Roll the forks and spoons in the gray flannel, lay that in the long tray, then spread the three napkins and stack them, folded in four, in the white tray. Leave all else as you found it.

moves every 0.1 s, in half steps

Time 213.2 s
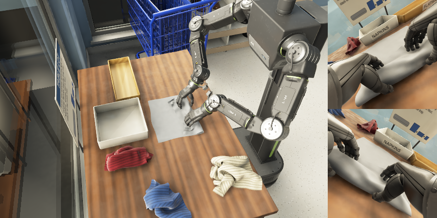C546 R523767509506597477403500475047t513510605i518571606m504567606r490564602l477570592e545697596 L531767483494597523597500525053t513494605i517424606m503432606r490431602l477432592e608713423

Rt500504500i500496500m500494500r500495500l500494500 Lt500497500i500502500m500505500r500505500l500504500
Rt500504500i500496500m500494500r500501500l500494500 Lt500497500m500506500r500505500l500504500
Rt500504500i500495500m500494500l500494500 Lt500497500i500502500m500506500r500505500l500505500
Rt500505500i500495500m500497500l500494500 Lt500496500i500502500m500506500r500506500
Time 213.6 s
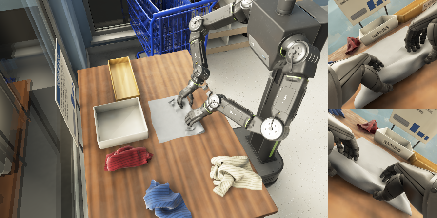C546 R523767509506597477403500475037t513513605i518566606m504560606r490562602l477562592e545697596 L531767483494597523597500525046t513492605i517426606m503439606r489437603l477438592e608713423

Rt500505500i500494500m500500499l500495500 Lm500506499r500506500l500505500
Rt500505500i500494500l500495500 Li500502499m500507499r500506499l500505500
Rt500506500i500494500l500495500 Li500502499m500507499r500507499l500505500
Rt500507499i500494499l500495500 Lt500495499i500504499m500507499r500506500l500505500
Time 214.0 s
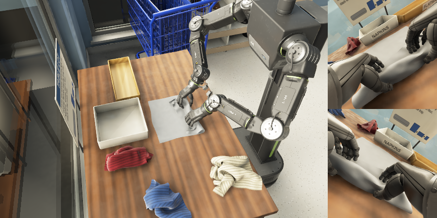C546 R523767509506597477403500474032t513515605i518558606m504560605r490563602l477556592e545697596 L531767483494597523597500525042t513490605i517429605m503443606r489443602l477444592e608713423

Rt500503499i500493499l500495500 Lt500494499i500505500m500507499r500505500l500506500
Ri500494500l500495500 Li500506501m500507499r500505500l500506500
Rl499494500 Lt499494500i500505500m500507499r500506500l500506500
Rt500502500i500495500l499494500 Li500505500m500502499r500505500l500506500
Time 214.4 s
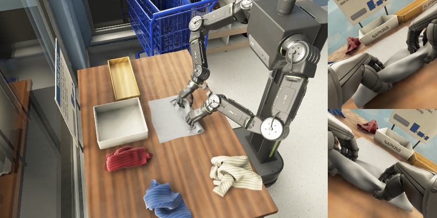C546 R523767509506597477403500474030t512514605i518553606m504560605r490563602l477552592e545697596 L531767483494597523597500525035t513489604i517435605m503446607r489449603l476451592e608713423

Ri500493500l499494500 Lt499498500i500505500r500506500l500506500
Rt500503500i500493500l500493500 Li500505500r500507499l501506500
Ri500492499l500493499 Li500505500r500506499l501506500
Ri500490498l500492499 Li500505500r501502499
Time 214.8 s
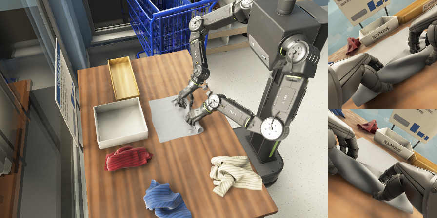C546 R523767509506597477403500474029t512512605i518547606m504560605r490563602l477546593e545697596 L531766483494597523597500525034t513491605i517441605m503447605r489454603l478458592e608713423

Ri500492498l500495499 Li500505500l499501499
Rl500499499 Li500505500
Rt500508499i499498499l500505499 Li500505500
Rt501515498i499496498m500498500r500499500l499505500 Li500505500
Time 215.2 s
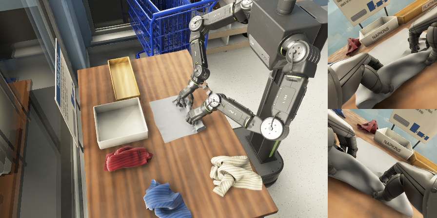C546 R523767509506597477403500474027t513511605i518542605m504560605r490563602l478544592e545697596 L531765483494597523597500524036t516496604i517446606m503447605r490453603l478457592e607712423

Rt501521496i499492497m500496499l499503500 Lt497493500i500506500
Rt501521495i499490496m500496499r500498500l499499500 Lt496495500i500507499
Rt502523495i498488495m500496499 Li500509499
Rr500498500l498498500 Lt496491500i500505498m500501499l500497500
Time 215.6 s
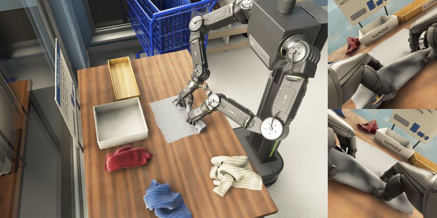C546 R524767509506597477403500474021t512516604i518543606m504556604r490562602l479548592e545697596 L531766483495597524597499525035t517497604i517449606m503447605r490453603l477458592e607713423

Ri499487495m500498500 Lt496483499i500508497m501503499r500502499l500496500
Rt503522495m500498500r500498500 Lt497476498i500511496m501505499r500503499
Ri501486494 Lt497474497i499511496m500505499
Rt502522495i497486494m500498500 Lt497474497i499510497m500504499
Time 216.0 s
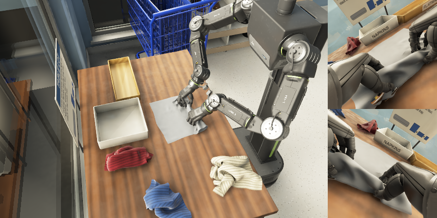C546 R523767509506597477403500475019t512516605i521543606m504553604r490559602l479548592e545697596 L531766483495597524597499525024t517490604i518455604m504451604r489453603l477454592e607713423

Rm500498500r500499500 Lt497477496i499509497m500504499
Rt502524494m500497500r500498500l498498500 Lt497479496i500508498m500504499r500503499
Rt502519496i494487495m500498500r500499500 Lt498481496i500509498m500504500
R502502501500500500500t501512498i495492497m500499500 Lt498484496i500508498m500504500
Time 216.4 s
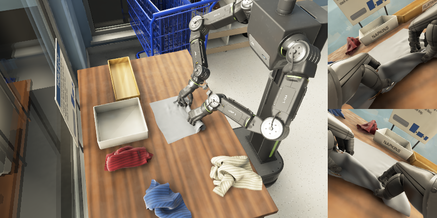C546 R523766509506597477403500475016t512519605i521541605m504553605r490558602l478547592e545697596 L531766483495597524597499525008t516479604i517460604m504456603r489456602l477454592e607713423

Lt498483496i499509497m500504500
Lt498484496i498510496m500505499
Rt502514497i499493497l500498499 Lt498483496i498511495m500506499
Rt501514497i499493497r500499500
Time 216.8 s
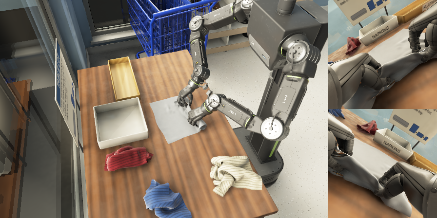C546 R523766509506597476403499475014t512520605i518540605m504553604r490558602l477546592e545697596 L531766483494597524597499525003t516476603i518462604m503459604r489456602l477454592e607713423

Rt501515497i499492497m499498500 Lt498483495m501505498
Rt501516496 Lt498483495m501505498
Rt502517496i498491496m500498501r500499500l499500500
Rt501518495i498490496m500499501
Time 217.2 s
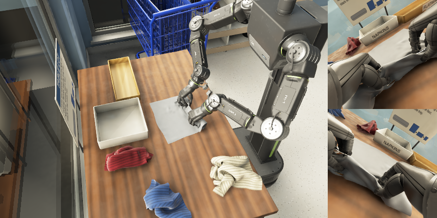C546 R523766509506597476403499475011t513521605i518540605m503550603r490557602l478546591e545697596 L531766483494597524597500525000t516474603i517462604m504461605r489456602l477454592e608713423

Rt501519494i498489495m500499500r500499500 Lm500504498
Rt501520494r500499500
Rt501521493r500499500l499499500
Ri499487494r500499500
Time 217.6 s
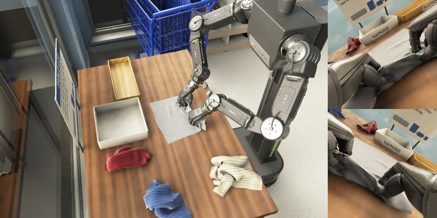C546 R523766509506597476403500475010t513523604i516541605m503548603r490556602l477547592e545697596 L531766483494597524597500525000t517474603i517462604m504462605r489456602l477454592e608713423

Rt502520494r500499500
R501504503i500487494m500499500r500499500
Rr500499500
hold
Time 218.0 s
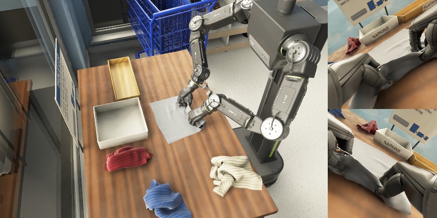C546 R523766509506597477403500475009t513523604i518542605m503548603r490555602l478547592e545697596 L531766483494597523597500525000t517473603i517461604m504462604r489456602l477454592e608713423

Rr500499500
hold
Rr500499500
hold
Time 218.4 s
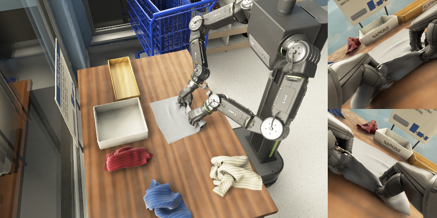C546 R523766509506597477403500475009t514523605i519542605m503548603r490554602l478547592e545697596 L531766483494597523597500525000t517473603i517461604m504462604r489456602l477454592e608713423

hold
hold
hold
hold
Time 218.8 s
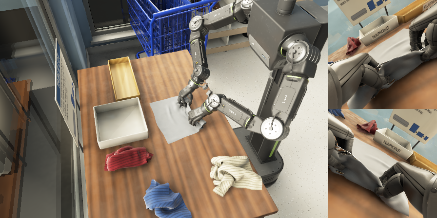C546 R523766509506597477403500475009t514523605i519542605m503548603r490553602l478547592e545697596 L531766483494597523597500525000t517473603i517461604m504463604r489456602l477454592e608713423

hold
hold
hold
hold
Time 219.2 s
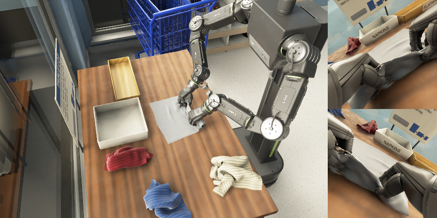C546 R523766509506597477403500475009t514523605i519542605m503548603r490553602l478546592e545697596 L531766483494597523597500525000t517473603i517461604m504463604r489456602l477454592e608713423

hold
hold
hold
hold
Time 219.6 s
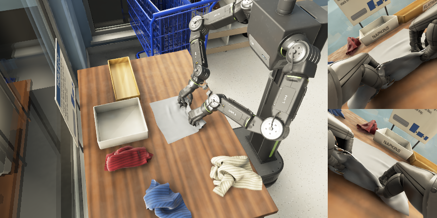C546 R523766509506597477403500475009t514523605i519542605m503548603r490553602l478546592e545697596 L531766483494597523597500525000t517473603i517461604m504463604r489457602l477454592e608713423

hold
hold
hold
Lr500501500
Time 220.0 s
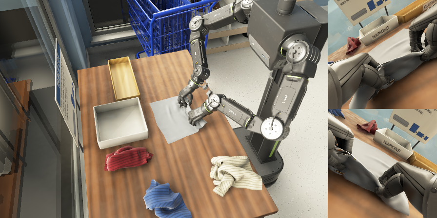C546 R523766509506597477403500475009t514523605i519542605m503548603r490553602l478546592e545697596 L531766483494597523597500525000t517473603i517461604m504463604r489457602l477454592e608713423

hold
Rr500499500
Rt500512497i498495498m500506501r499504501l497504501 Lt497493499i500501499m500494501r500494502l499494502
Rt499492502i500516503m500517504r499515503l495519502 Lt496513503i502478504m499473504r499477503l497482502
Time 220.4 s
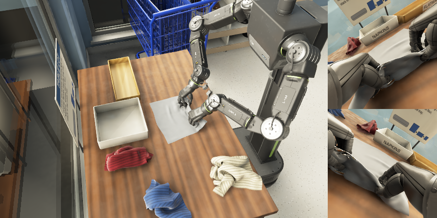C546 R523766509506597477403500475010t514523605i519542606m503549604r490553602l478547592e545697596 L531766483494597524597500525000t517473603i517460605m504462604r489456602l476453592e608713423

Rt499475501i501536502m500529503r500528501l498534497 Lt496527503i501459502m500460503r499466502l498468498
Rt500472500i500541499m500532501l499528496 Lt495534501i501461501m500461500r500467499l501470495
Rt500477498i500535496m500525499l502518494 Lt495535497i499476498r501479497l502483496
Ri497517495m500515497r500508498l502508496 Lt496527493i500487497r501489497l502492496
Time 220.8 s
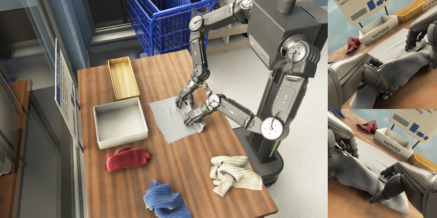C546 R523767509506597477403500475071t513497605i519581607m503582606r490580603l475580590e545697596 L531766483494597523597500525068t514501606i518422607m503419607r489419603l475419590e608713423

Rt500496499i498505498m500504499l501504498 Lt497517494l501496498
Ri499501500m500499500l501501500 Lt500501500m500499499
Rt500501500r500501500 Lt501493503
Ri501501499l500501500 Lt501491504
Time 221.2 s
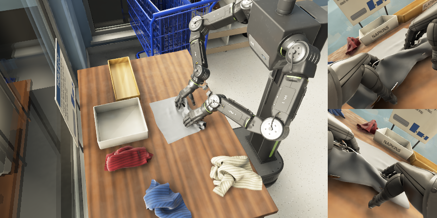C546 R523767509506597477403500475079t513494604i517585606m503585605r490585602l477584588e545697596 L531767483494597523597500525080t512512603i518416605m503416605r489415602l476416588e608713423

hold
Lt500496501
hold
Lt500497501
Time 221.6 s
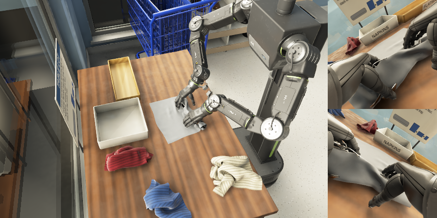C546 R523767509506597477403500475078t513494604i518584605m503585605r490585602l477584588e545697596 L531767483494597523597500525079t512507604i518416605m503416605r489415602l476415588e608713423

hold
hold
R502496501 L502502501
R502494501 L504500499t500496501
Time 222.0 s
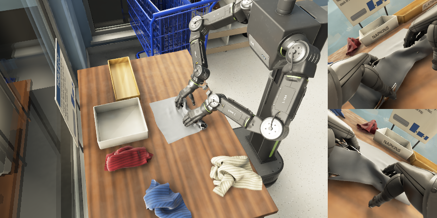C546 R523767509506597477403500475078t513494604i518585605m503585605r490585602l477584588e545697596 L531766483495597523597500525079t513507604i518416605m503416605r489415602l476415587e607713423

R501486503 L504494499
R501480503 L505486497
R501474503 L503478497l500501501
R501470503 L503472497
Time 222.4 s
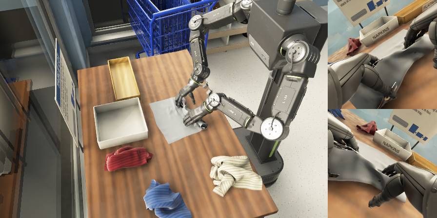C546 R523764510506597477403500475078t513494604i518585605m503585605r490585602l477584588e545696597 L531764483495597523597500525077t514506605i518416605m503416605r489415602l476415587e607712423

R499466504 L503468497t499497500
R501466504 L503466497t499499500
R499468508502496501500 L504468493499504502500t499502499
R501470511504490501500e491474514 L506470489497510501500
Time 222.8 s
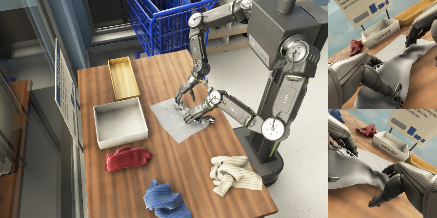C546 R523759510506597477403500474078t513494604i518585605m503585605r490585602l477584588e544694599 L531759482494597523597500525075t513504605i518416605m503416605r489415602l476416588e607710421

R496472518505482504500e490466518 L506472483493518502500t500502500
R497474522507476504500 L507474477491524501500
R494476530508468507500 L509476472489530501500l500499500
R496476532510464508500 L511476468487536500500
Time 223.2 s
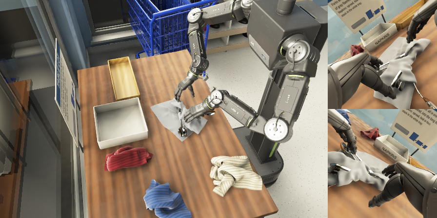C546 R522755514506598481407498463078t513494604i518585605m503585605r490585602l477584588e543688603 L532755478496598519599502512078t513506605i518416605m503415605r489415602l476416588e608706416

R495476534510462508500 L511476468487538502500
R495478534512462508500 L511478468487540502500
R495478534512462508500 L511478466487538502500
R495478534512462508500 L511478466487538500500
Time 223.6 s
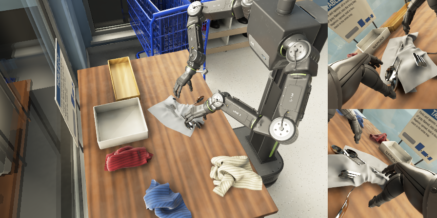C546 R521751519505599489418497443078t513494604i518585605m503585605r490585602l477584588e543681609 L534751473499599512599503490078t513506605i518416605m503415605r489415602l477416588e609698410

R494478536512462508500e498450525 L511478466487538500500
R494478536510462508500e497444522 L511478466487538502500
R496480532511464506500e497450516 L510478470487536502500
R497482528509468505500 L511482472489532501500
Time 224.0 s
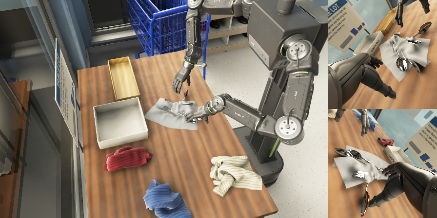C546 R520748525502600496432498426078t513494604i518585605m503585605r490585602l477584588e543673613 L535747467499600504595502468078t513506605i518416605m503415605r489415602l477416588e611691405

R499486521507476504500 L509486480492524499500
R499490516505484504500 L507490485494516500500
hold
R501496504502496501500
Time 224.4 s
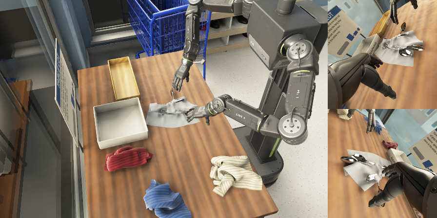C546 R520746529500600499441499419078t513494604i518585605m503585605r490585602l477584588e543669615 L536746464500600500591501458078t513506605i518416605m503415605r489415602l477416588e611687403

hold
hold
hold
hold
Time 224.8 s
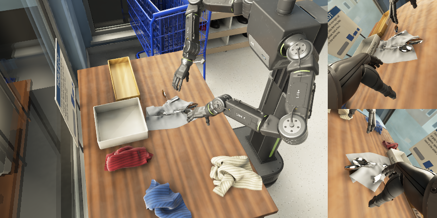C546 R519745529500600500442500419078t513494604i518585605m503585605r490585602l477584588e543668615 L536746463500600500590500457078t513506605i518416605m503415605r489415602l477416588e611687403

hold
hold
R502500501
hold
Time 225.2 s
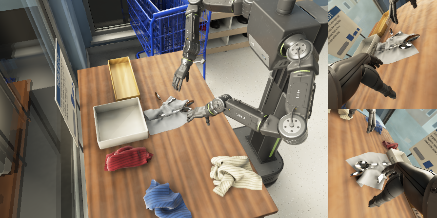C546 R519745529500600500442500419078t513494604i518585605m503585605r490585602l477584588e543668615 L536746463500600500590500457078t513506605i518416605m503415605r489415602l477416588e611687403

hold
hold
hold
hold
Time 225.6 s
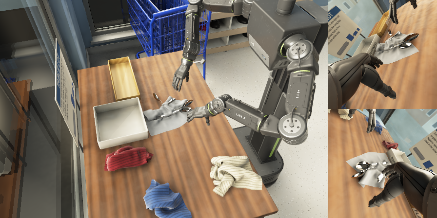C546 R519746529500600500442500419078t513494604i518585605m503585605r490585602l477584588e543669615 L536746464500600500590500457078t513506605i518416605m503415605r489415602l477416588e611687403

hold
hold
hold
hold
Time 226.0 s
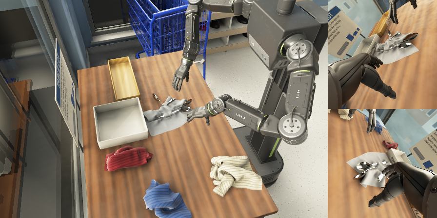C546 R519746529500600500442500419078t513494604i518585605m503585605r490585602l477584588e543669615 L536746464500600500590500457078t513506605i518416605m503415605r489415602l477416588e611687403

hold
hold
hold
hold
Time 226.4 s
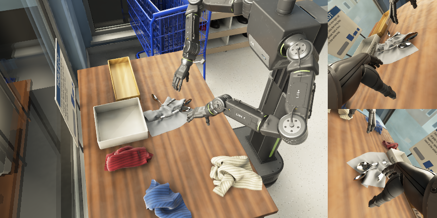C546 R519746529500600500442500419078t513494604i518585605m503585605r490585602l477584588e543669615 L536746464500600500590500457078t513506605i518416605m503415605r489415602l477416588e611687403

hold
hold
hold
hold
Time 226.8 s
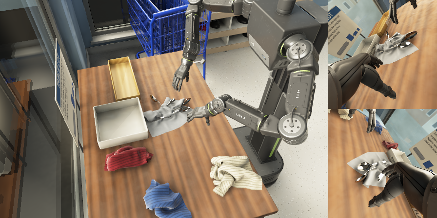C546 R519746529500600500442500419078t513494604i518585605m503585605r490585602l477584588e543669615 L536746464500600500590500457078t513506605i518416605m503415605r489415602l477416588e611687403

hold
hold
hold
hold
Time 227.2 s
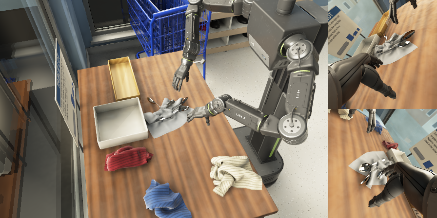C546 R519746529500600500442500419078t513494604i518585605m503585605r490585602l477584588e543669615 L536746464500600500590500457078t513506605i518416605m503415605r489415602l477416588e611687403

hold
hold
hold
hold
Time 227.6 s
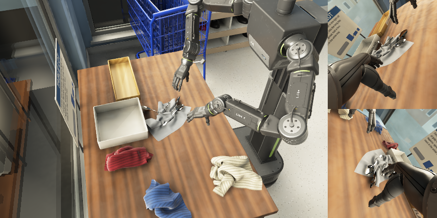C546 R519746529500600500442500419078t513494604i518585605m503585605r490585602l477584588e543669615 L536746464500600500590500457078t513506605i518416605m503415605r489415602l477416588e611687403

hold
hold
hold
hold
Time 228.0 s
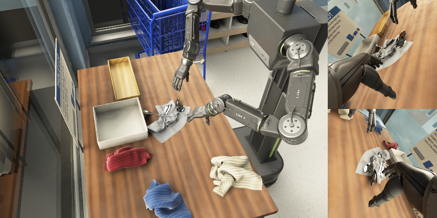C546 R519746529500600500442500419078t513494604i518585605m503585605r490585602l477584588e543669615 L536746464500600500590500457078t513506605i518416605m503415605r489415602l477416588e611687403

hold
hold
hold
hold
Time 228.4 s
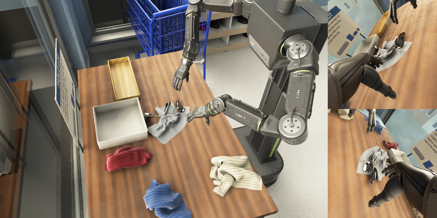C546 R519746529500600500442500419078t513494604i518585605m503585605r490585602l477584588e543669615 L536746464500600500590500457078t513506605i518416605m503415605r489415602l477416588e611687403

hold
hold
hold
hold
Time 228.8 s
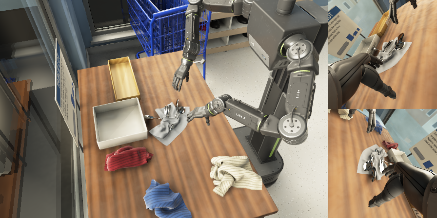C546 R519746529500600500442500419078t513494604i518585605m503585605r490585602l477584588e543669615 L536746464500600500590500457078t513506605i518416605m503415605r489415602l477416588e611687403

hold
hold
hold
hold
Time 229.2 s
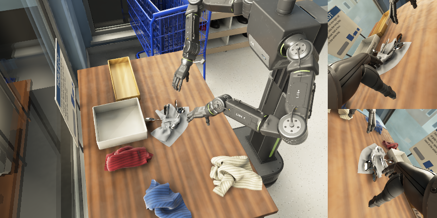C546 R519746529500600500442500419078t513494604i518585605m503585605r490585602l477584588e543669615 L536746464500600500590500457078t513506605i518416605m503415605r489415602l477416588e611687403

hold
hold
hold
hold
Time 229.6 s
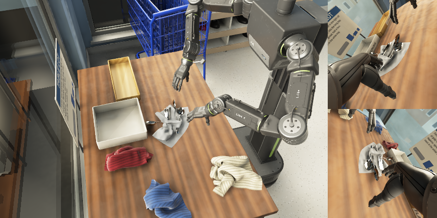C546 R519746529500600500442500419078t513494604i518585605m503585605r490585602l477584588e543669615 L536746464500600500590500457078t513506605i518416605m503415605r489415602l477416588e611687403

hold
hold
hold
hold
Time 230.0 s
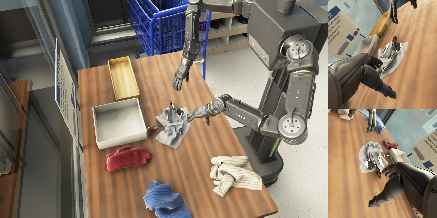C546 R519746529500600500442500419078t513494604i518585605m503585605r490585602l477584588e543669615 L536746464500600500590500457078t513506605i518416605m503415605r489415602l477416588e611687403

hold
hold
hold
hold
